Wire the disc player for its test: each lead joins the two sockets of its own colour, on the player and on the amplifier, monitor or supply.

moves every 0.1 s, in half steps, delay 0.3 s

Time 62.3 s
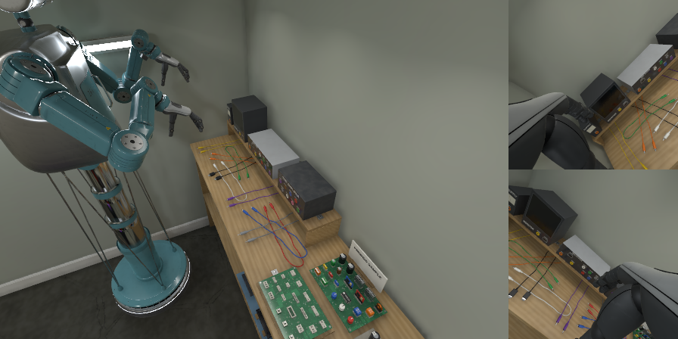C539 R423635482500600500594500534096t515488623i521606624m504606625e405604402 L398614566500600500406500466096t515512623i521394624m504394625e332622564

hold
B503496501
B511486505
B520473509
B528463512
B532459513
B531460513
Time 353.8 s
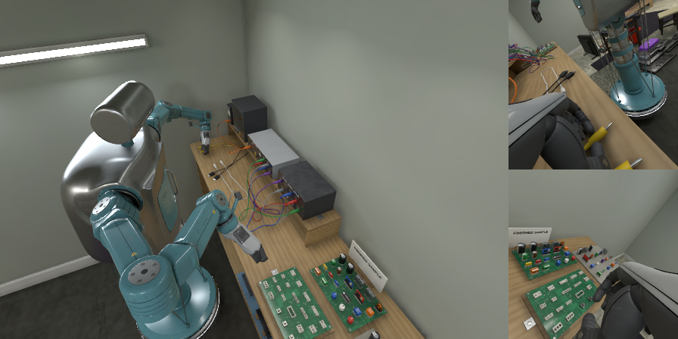C539 R491681369515598514568500427011t517528606i518566608m507543574e443622313 L411733584479598497466495594007t518469606i518437607m506457574e376652564

Le492538487
Le494540485
Li499497502e497542484
Le501542484
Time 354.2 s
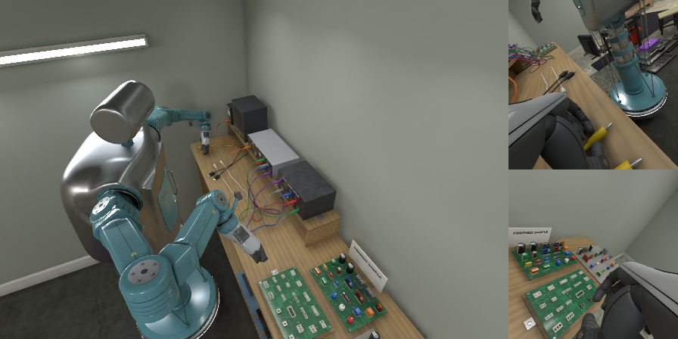C539 R491681369515598514568500427011t517528606i518566608m507543574e443622313 L411733584479598497466495594007t518469606i518437608m506457574e374658562

Le506542483
Lt500497500i500501501e508538482
Lt500495500i501504501
Li501505500
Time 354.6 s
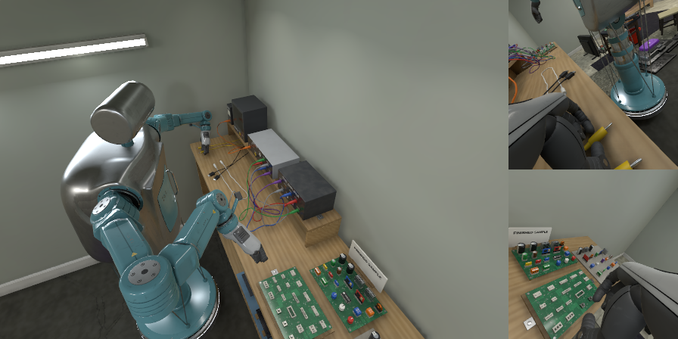C539 R491682369515598514568500427011t517528606i518566608m507543574e443623313 L411733584479598497466496594007t518469606i518437608m506457574e373667559

hold
Lt499500500i500505500
Lt501496496i501506497m500500498
Lt501488492i502512493m500500497
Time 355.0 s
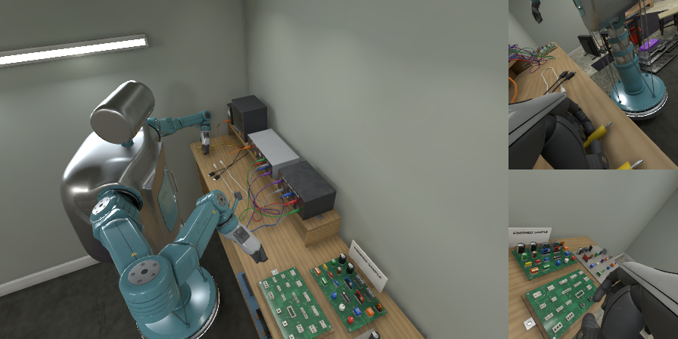C539 R491682369515598514568500426011t517528606i518566608m507543574e443622313 L411733584479598497466496594002t518466607i519440608m506457574e374671557

Lt503481488i504516489m500500497
Lt502483490i503515491m500500497
Lt502482490i503517490m500500497
Lm500500497
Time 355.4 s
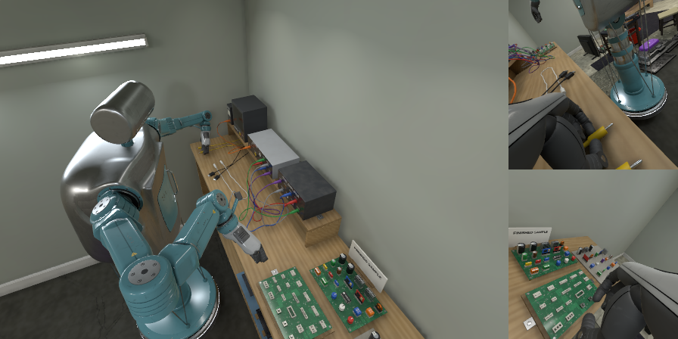C539 R491682369515598514568500427011t517528606i518566608m507543574e443622313 L411733584479598497466495594000t518464605i519443606m506457573e374671557

Li503517490m500500497
Lm500500497
hold
Li503517489m500500497
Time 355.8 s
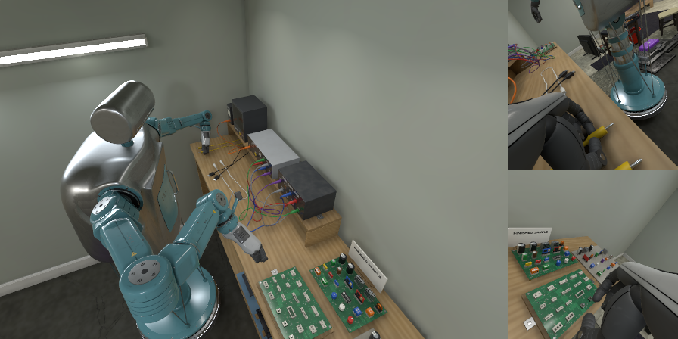C539 R491681369515598514568500427011t517528606i518566608m507543574e443622313 L411733584479598497466495594000t518463605i520443606m506457569e374671557

L503494499
L504484495502498501500
L507472492500484500500t503484491i503516490m500499498
L509464490498466499500t502488494i502513493m500499498
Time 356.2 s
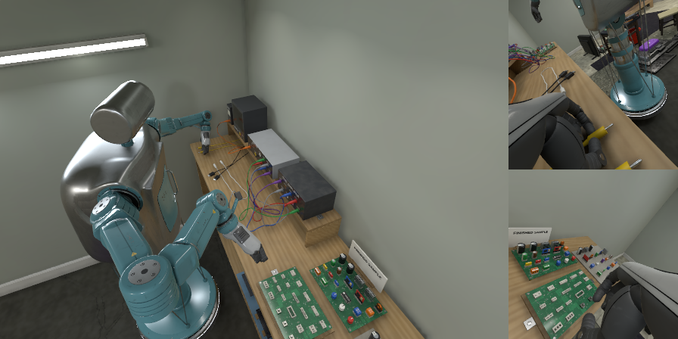C539 R491681369515598514568500427011t517528606i518566608m507543574e443622313 L411733584479598497466495594000t517463605i519443607m507456566e374671557

L514458488497452497500t502492496i502509495m500499498
L517454487497442497500t502493497i501508496m500499498
L520450485497434497500t502492496i500509495m500499499
L524444485497426497500t502490494i500511493
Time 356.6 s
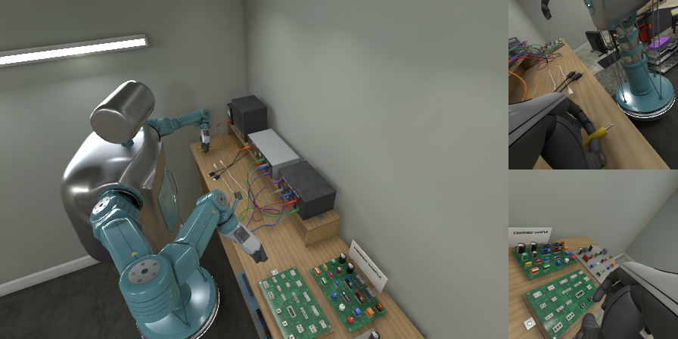C539 R491681369515598514568500427011t517528606i518566608m507543574e443622313 L412728583479598495455495589000t517463605i519443607m507456563e370671557

L529442482497420497500t502487493i502512492m500500501
L533444481497414497500t502485492i503514491
L537448483497410495500t502484491i503515490e457536452
L539450483498408493500t503482489i504517488
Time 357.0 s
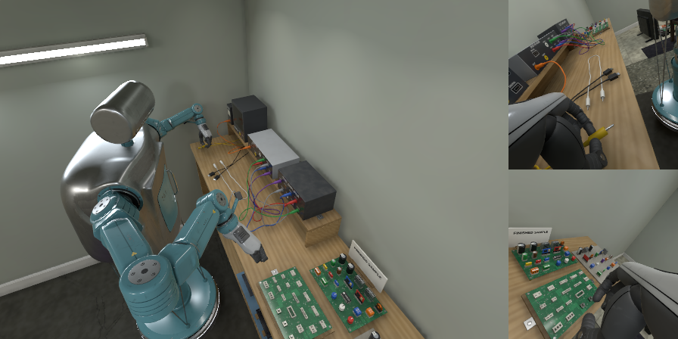C539 R491681369515598514568500427011t517528606i518566608m507543574e443622313 L417718579487598485420498559000t518464606i519443607m507455562e360675552

L542456482498406493500
L545462483500404494500t503481489i504519488
L547470484502404494500e505536466
L547476486502404494500e525536475
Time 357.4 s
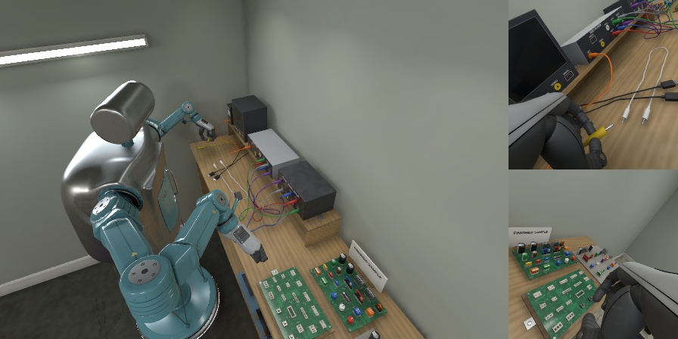C539 R491682369515598514568500427011t517528606i518566608m507543574e443623313 L425707575502598480400502500000t518463605i519443607m506455563e351683542

L545482490502404494500e544534487
L544488495504406495500
L540496498506410496500
L538500500507414498500
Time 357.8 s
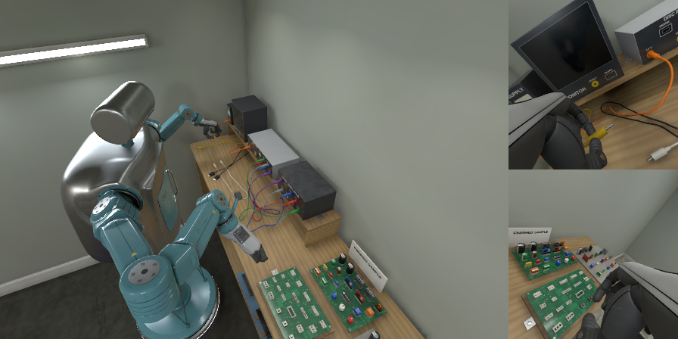C539 R491681369515598514568500427011t517528606i518566608m507543574e443623313 L435700572517598488423505436000t518463605i519444608m506455563e351690535

L531504502507420498500
L526506504504428499500
L520508504504444499500
L515504505504460499500e585538446
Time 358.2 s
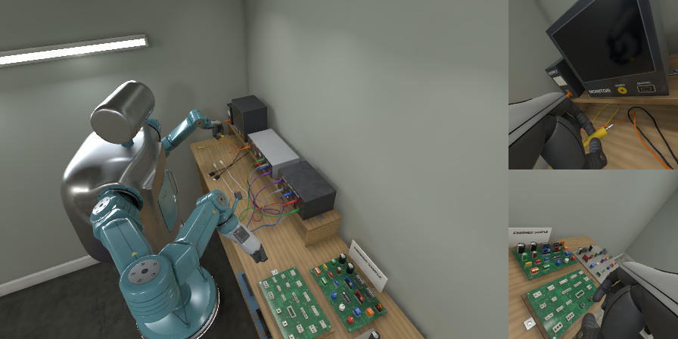C539 R491681369515598514568500426011t517528606i518566608m507543574e443622313 L444699572522597504477510403000t518463606i519444608m506455563e367695536

L510506503502468501500e595552409
L509508499499472502500t503482489i504518487e582536422
L510510501501474503500t503481489e560514452
L515508507503478503500t503484491i504516489e551504466
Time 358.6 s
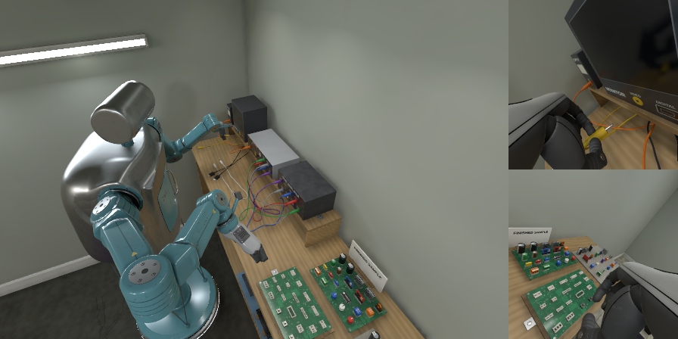C539 R491681369515598514568500427011t517528606i518566608m507543574e443622313 L448700574519597517519513403000t518463606i519444608m506455563e384699533

L529504514502488501500t502488494i503513492m500500499e551498472
L539502517t502492496i502509494e549492480
L532500512e537494485
L518500508t501492496e523496488
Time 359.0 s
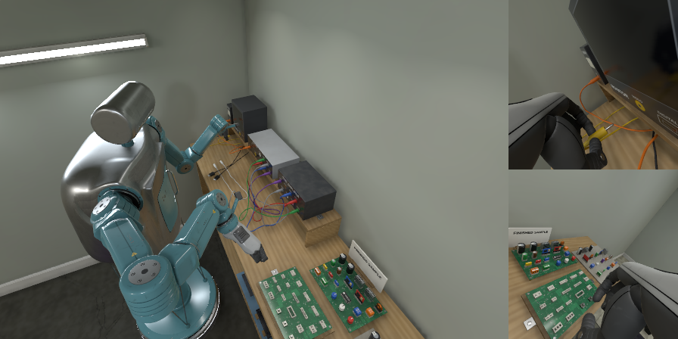C539 R491681369515598514568500427011t517528606i518566608m507543574e443623313 L450702574514597520537514408000t518463606i519444608m506455563e399703520

L507500504
hold
L500500500
hold
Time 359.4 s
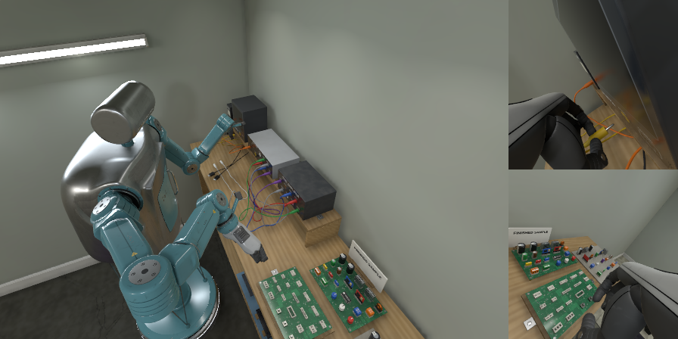C539 R491682369515598514568500427011t517528606i518566608m507543574e443623313 L456702576514597520538514409000t518464606i519444607m507455562e407702517

hold
L508498502498498506500e520494498
L517498506496496513500e542484493
L519498506496498511500e544484489
L515498505e529490488
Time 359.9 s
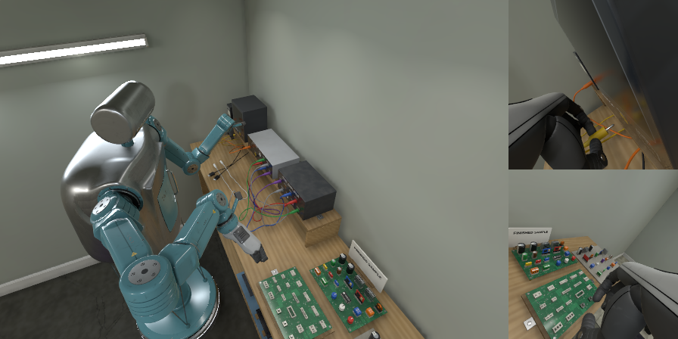C539 R491681369515598514568500427011t517528606i518566608m507543574e443623313 L457702577514597521538514409000t518464606i519444607m507455562e407702517

L511500506e520494490
L513500506500500500500e518494489
L510500503
hold
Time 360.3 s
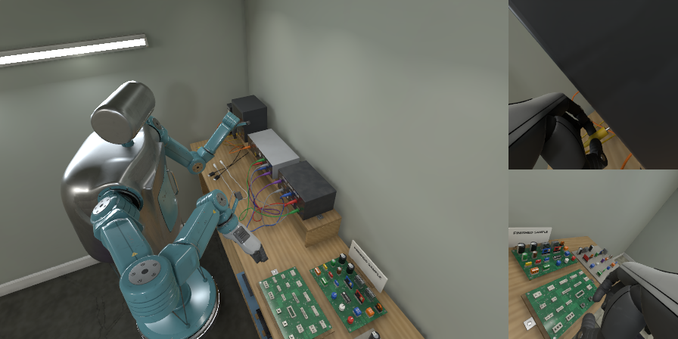C539 R491682369515598514568500427011t517528606i518566608m507543574e443623313 L460701578508598519539514409000t518464606i519444607m507455562e414700515

Lt502489495i502511493m500500501
Lt502487494i502513492
hold
L502500501
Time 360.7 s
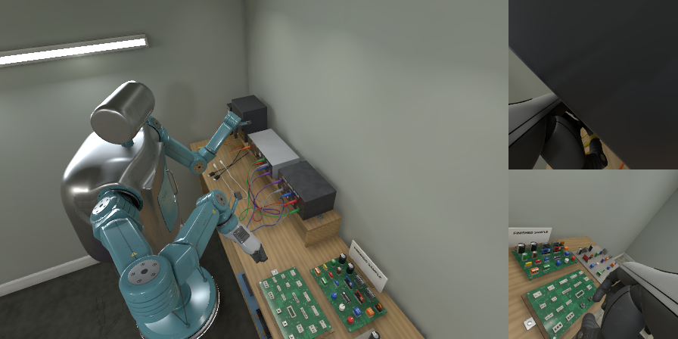C539 R490681369515598514568500427011t517528606i518566608m507543574e443623313 L461701578507598518539514409000t518464606i519444607m507455562e417699513

L508500502t503485493i503514490
L514500502t503483491i503516488
L518502504t504482490i504518487
L522502505t504481489
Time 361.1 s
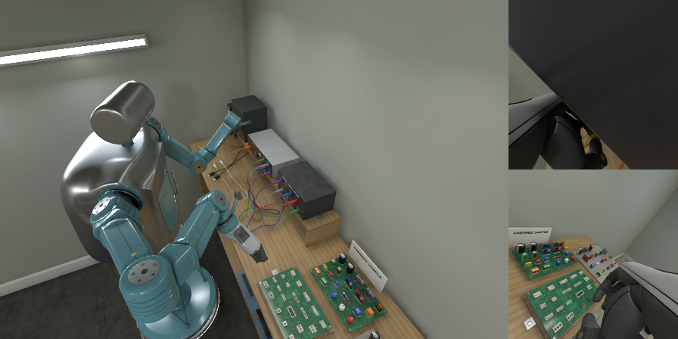C539 R490681369515598514568500427011t517528606i518566608m507543574e443623313 L461701578508598519539514409000t518464606i519444608m506455563e417699513

L522502505
L522502503i504519486
L522502503t503481488i504519487
hold
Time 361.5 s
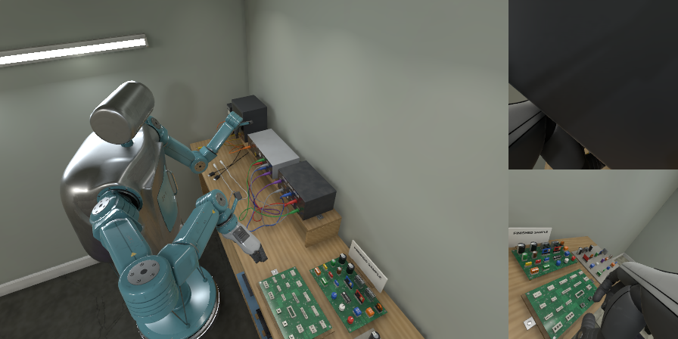C539 R490681369516598514568500427011t517528606i518566608m507543574e443623313 L463701579507598518540514409000t517463605i519444608m507455563e418698513

hold
hold
L511500499t505482489i504518487
L506500500t503491496i502510495
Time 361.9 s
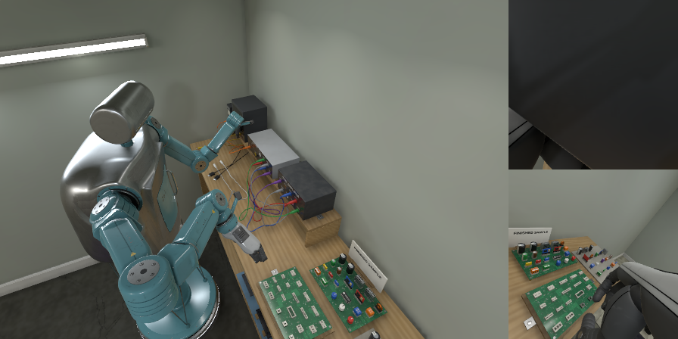C539 R490681369516598514568500427011t517528606i518566608m507543574e443623313 L465702579508598519540514409000t515463605i519443608m507455563e419697514

L500500500500500500500t500501500i500501500
Li500499500
Lt499502500
L501500498t500502500i500499499
L498498499t500503500i500498499
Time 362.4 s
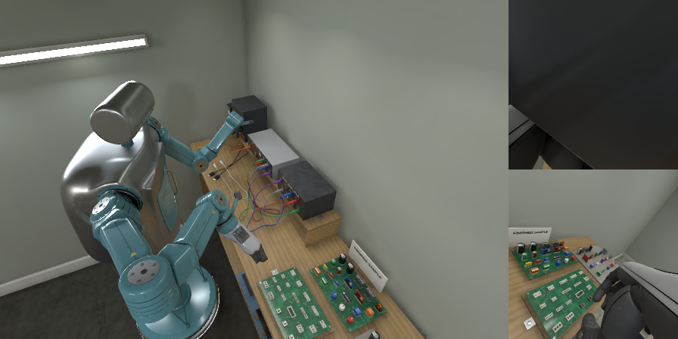C539 R490681369515598514568500426011t517528606i518566608m507543574e443623313 L464701579508598519540514409000t515464606i519442609m507455563e419697514

L495490496t501508501i499492499m500501505
L492480493t502505501i499492499m500501506
L487480489i499495500m500500506
L481484487500504500500i500499500m500500506
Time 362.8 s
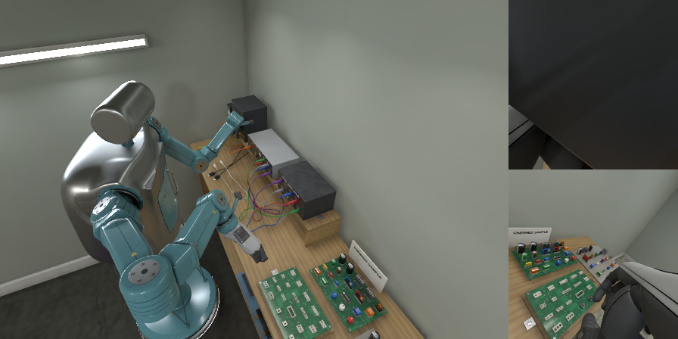C539 R491681369515598514568500426011t517528606i518566608m507543574e443623313 L464701579508598519540514409004t515467606i518440608m507455563e419697514

L475488481501518498500m500500505
L472488476499534497500t500503500i499499500m500501504
L470492469497550497500i499498500
L470496463497562495500m500500501
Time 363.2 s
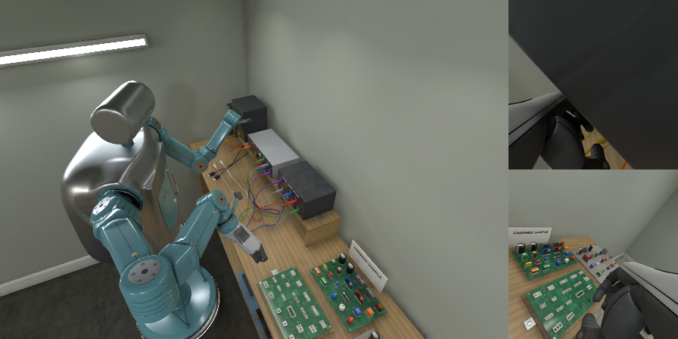C539 R491681369515598514568500427011t517528606i518566608m507543574e443623313 L461697577509598519537514408011t517471607i518433607m507456571e418698513

L471502453496572494500t500501500m500500501e423532490
L475508448496578494500e408526506
L479516441493586496500e399518513
L483524436491592495500e406512505
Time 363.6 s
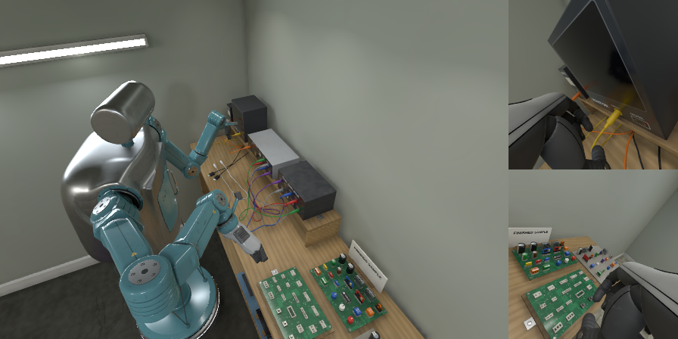C539 R491681369515598514568500427011t517528606i518566608m507543574e443623313 L455696570518598512501512401015t517474607i517432608m506456574e407704511

L484532432490594497500
L487538431490596499500
L487546431487598500500
L486550434487596500500e457494515
